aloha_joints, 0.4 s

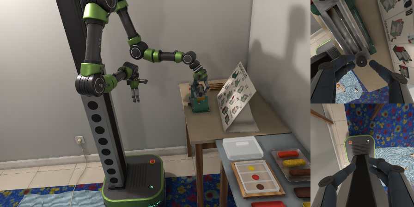R joints -67 -37 122 18 -51 150, 145 -16 962, -1 -4 -100, 0 -100 4, 28, tips 0 -23 146, 12 22 147, -12 22 147. L joints -23 10 80 8 -50 166, 556 16 947, 0 0 -100, 83 -56 0, 32, tips 0 25 145, 12 -24 146, -12 -24 146. Torso joints 830. Base. Camera 362 -1308 1659, -7 86 -50, 99 1 -12
[-0.403, 0.169, 1.401, 0.146, -0.880, 2.900, 0.25, 0.000, 0.025, 0.145, 0.012, -0.024, 0.146, -0.012, -0.024, 0.146, -1.172, -0.640, 2.132, 0.313, -0.886, 2.623, 0.23, 0.000, -0.023, 0.146, 0.012, 0.022, 0.147, -0.012, 0.022, 0.147, 0.830, 0.000, 0.000, 0.000]

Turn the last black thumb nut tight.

[-0.406, 0.168, 1.386, 0.134, -0.863, 2.915, 0.25, 0.000, 0.025, 0.145, 0.012, -0.024, 0.146, -0.012, -0.023, 0.147, -1.173, -0.640, 2.132, 0.313, -0.885, 2.623, 0.23, 0.000, -0.023, 0.146, 0.012, 0.022, 0.147, -0.012, 0.022, 0.147, 0.830, 0.000, 0.000, 0.000]
